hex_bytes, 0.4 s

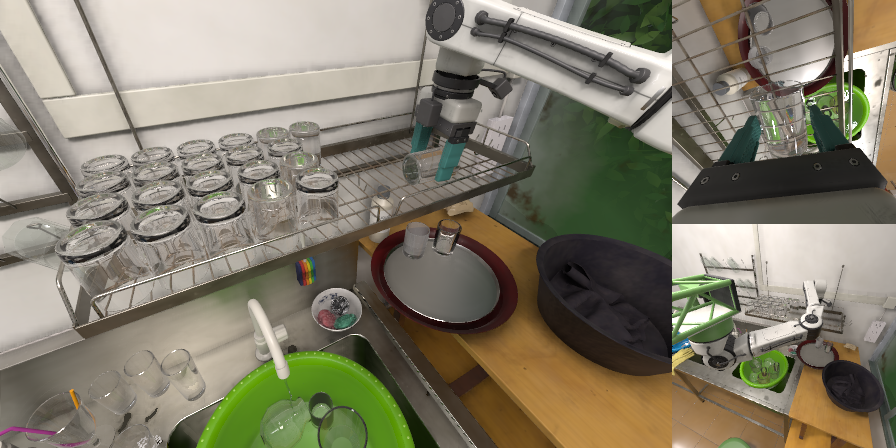R 175 241 492, -7 100 4, 39 6 -92, 70. Base. Head -15 38. Camera 1018, 0 62 79, 100 0 0

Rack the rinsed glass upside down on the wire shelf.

7C97F180579CBB4801427800800800800800
